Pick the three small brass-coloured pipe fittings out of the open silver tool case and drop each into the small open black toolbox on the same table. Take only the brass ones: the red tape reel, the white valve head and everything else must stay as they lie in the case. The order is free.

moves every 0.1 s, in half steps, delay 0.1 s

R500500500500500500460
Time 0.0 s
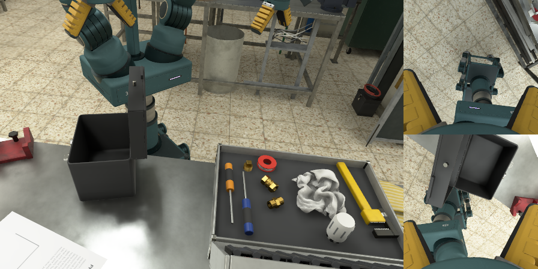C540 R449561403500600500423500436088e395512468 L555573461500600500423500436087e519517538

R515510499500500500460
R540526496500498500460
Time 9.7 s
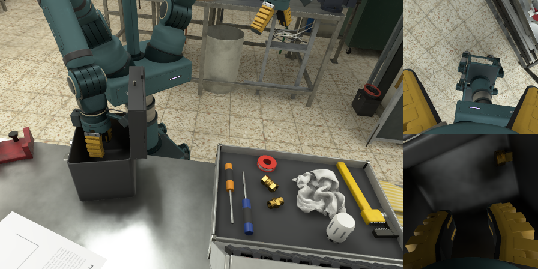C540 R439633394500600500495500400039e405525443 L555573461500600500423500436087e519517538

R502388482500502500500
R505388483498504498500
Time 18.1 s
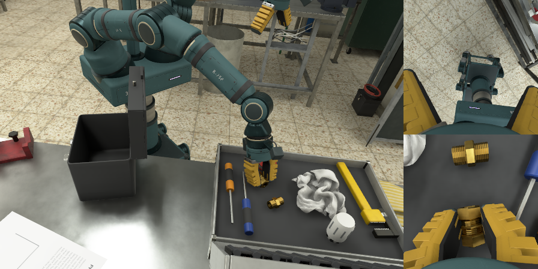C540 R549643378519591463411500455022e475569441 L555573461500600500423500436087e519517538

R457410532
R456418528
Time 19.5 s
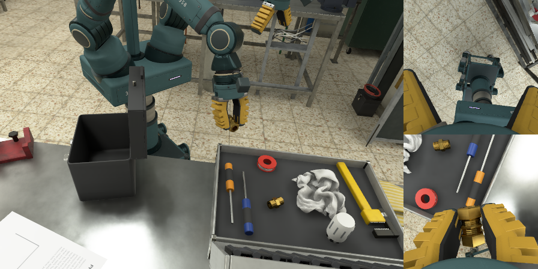C540 R522605390517593466410501457022e449530451 L555573461500600500423500436087e519517538

R407434516517506507500
R404440514517506507500
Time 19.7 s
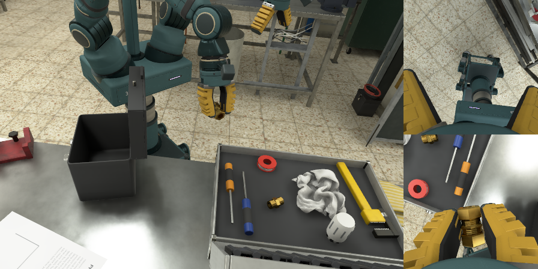C540 R513597392514595471409501459022e440525453 L555573461500600500423500436087e519517538

R400442511517508507500
R396444508517508507500
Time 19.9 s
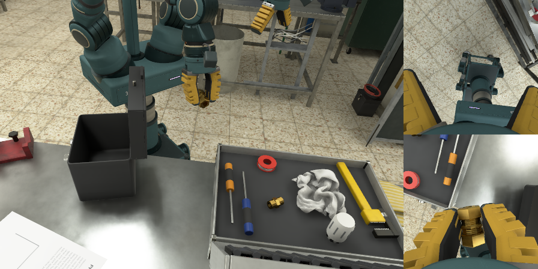C540 R503591393511597476408501461022e432521454 L555573461500600500423500436087e519517538

R396448508518506510500
R396454508519506508500
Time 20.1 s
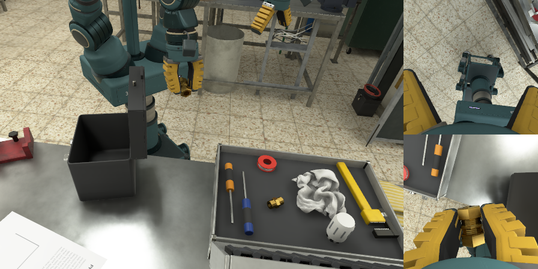C540 R491585394509598482407501464022e424518456 L555573461500600500423500436087e519517538

R394460510517508507500
R390472511517508507500
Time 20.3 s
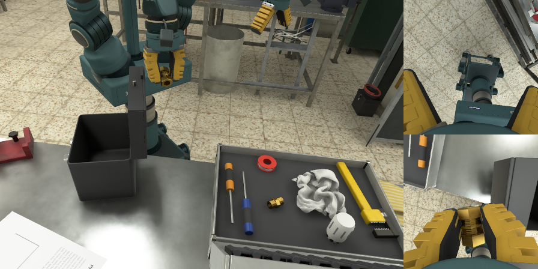C540 R480580395506599488406501466022e417516458 L555573461500600500423500436087e519517538

R387486513517506507500
R389512513513504507500
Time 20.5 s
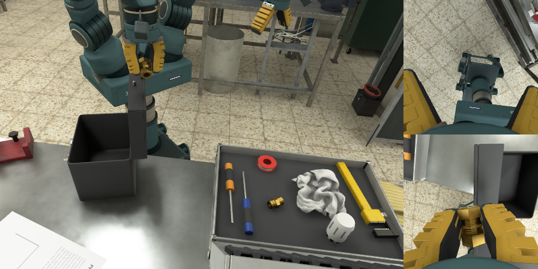C540 R469576397503600494405501468022e410514460 L555573461500600500423500436087e519517538

R398538513
R416566512504502503500
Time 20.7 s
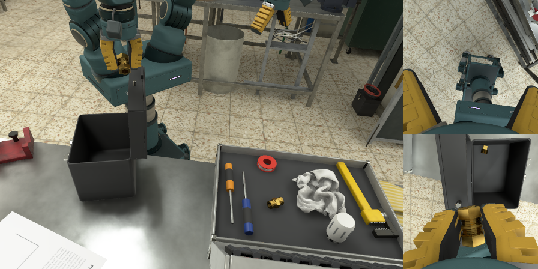C540 R457577398501600498405500470022e403513463 L555573461500600500423500436087e519517538

R432588513
R455602512
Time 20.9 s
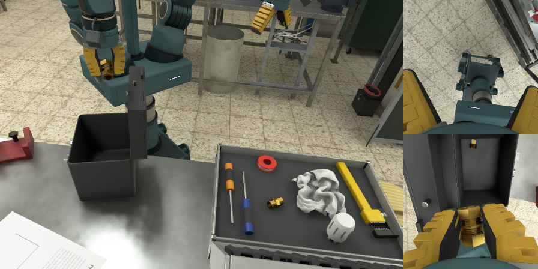C540 R448583400500600500404500470022e398513465 L555573461500600500423500436087e519517538

R471606511
R484612511
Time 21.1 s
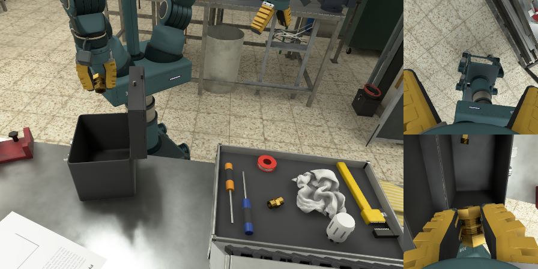C540 R442594401500600500404500471022e397513464 L555573461500600500423500436087e519517538

R492612509
R496612509
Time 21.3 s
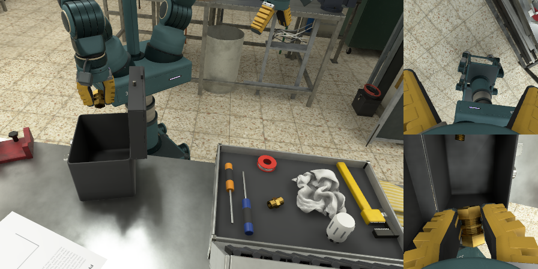C540 R440607402500600500404500471022e399514462 L555573461500600500423500436087e519517538

R498614510
R498606508
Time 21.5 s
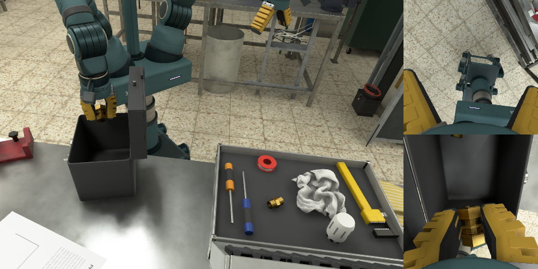C540 R440619403500600500404500471022e404516457 L555573461500600500423500436087e519517538

R498602508498500500520
R499582506
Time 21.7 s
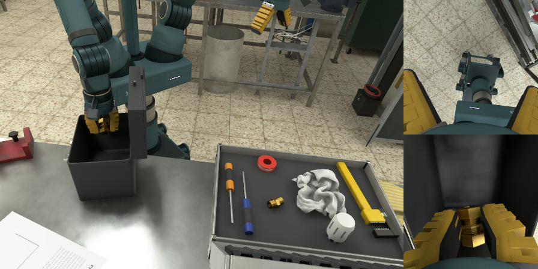C540 R440631404500600500404500471022e409519451 L555573461500600500423500436087e519517538

R499556504
R500526502
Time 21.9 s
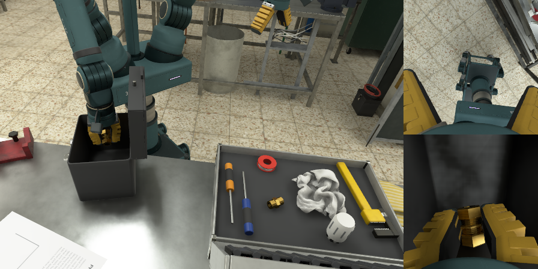C540 R440640405500600500404499471022e413523446 L555573461500600500423500436087e519517538

R500508502
hold
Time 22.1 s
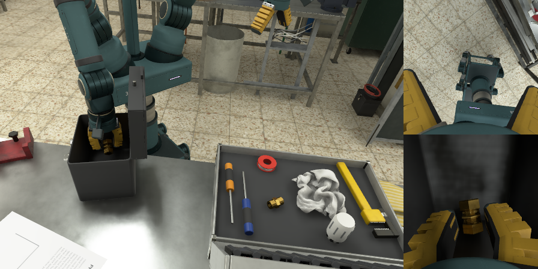C540 R440644405500600499404500471038e415524444 L555573461500600500423500436087e519517538

hold
hold
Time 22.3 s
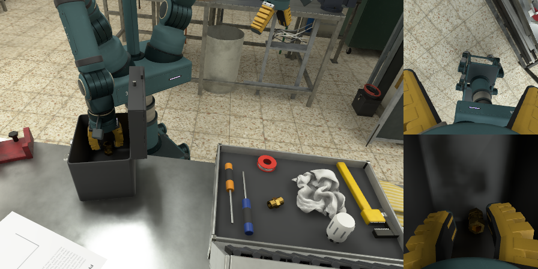C540 R440644405500600499404500471037e415524444 L555573461500600500423500436087e519517538

hold
R500470498
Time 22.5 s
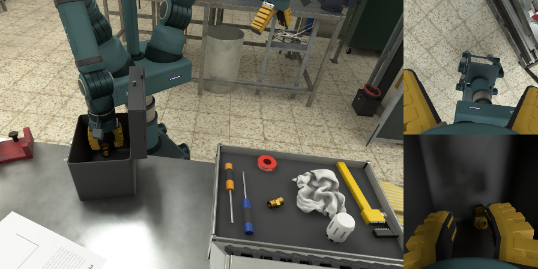C540 R440644405500600499404500471037e415524444 L555573461500600500423500436087e519517538

R499438496
R499410494
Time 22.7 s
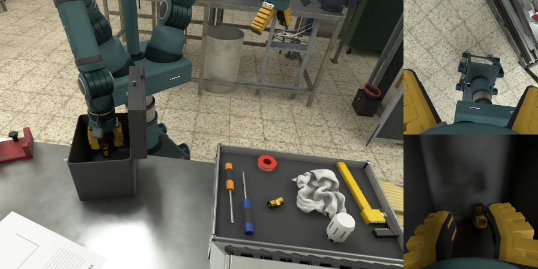C540 R440642405500600499404500471037e414523445 L555573461500600500423500436087e519517538

R497394493500500500512
R500388492
